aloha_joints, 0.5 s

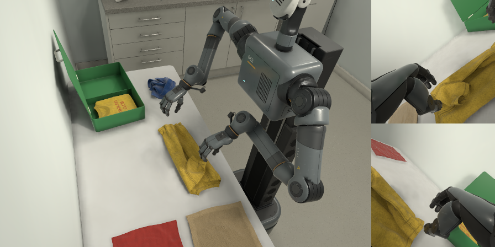R joints -34 84 -24 132 -26 -27 91, 380 -270 139, 20 5 -98, 95 22 21, 41, tips 17 18 124, 26 75 125, 6 75 125, -15 76 121. L joints 16 45 -87 135 -29 -91 91, 322 40 137, 16 0 -99, -99 2 -16, 41, tips 16 -18 124, 26 -75 125, 6 -76 125, -15 -76 121. Torso joints 718. Base. Camera 768 720 1106, -31 -64 -70, -92 38 5
[0.285, 0.785, -1.523, 2.351, -0.505, -1.589, 1.595, 0.42, 0.016, -0.018, 0.124, 0.026, -0.075, 0.125, 0.006, -0.076, 0.125, -0.015, -0.076, 0.121, -0.589, 1.470, -0.423, 2.310, -0.445, -0.466, 1.584, 0.42, 0.017, 0.018, 0.124, 0.026, 0.075, 0.125, 0.006, 0.075, 0.125, -0.015, 0.076, 0.121, 0.718, 0.000, 0.000, 0.000]

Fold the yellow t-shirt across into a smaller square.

[0.321, 0.992, -1.519, 2.444, -0.420, -1.346, 1.492, 0.42, 0.016, -0.018, 0.124, 0.026, -0.075, 0.125, 0.006, -0.075, 0.125, -0.015, -0.076, 0.121, -0.086, 1.478, -0.832, 2.341, -0.146, -0.504, 1.252, 0.42, 0.017, 0.018, 0.124, 0.026, 0.075, 0.125, 0.006, 0.075, 0.125, -0.015, 0.075, 0.121, 0.718, 0.000, 0.000, 0.000]
